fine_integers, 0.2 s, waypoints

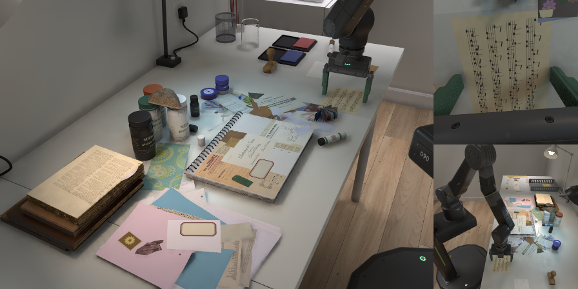R 121 -472 759, 0 0 -100, 71 -70 0, 110. Camera 796 518 1385, -22 -79 -57, -96 29 -3
12052,-47247,75861,-28963,-12108,-19,11000

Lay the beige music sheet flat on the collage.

12110,-47248,75655,-28964,-12108,-20,11000
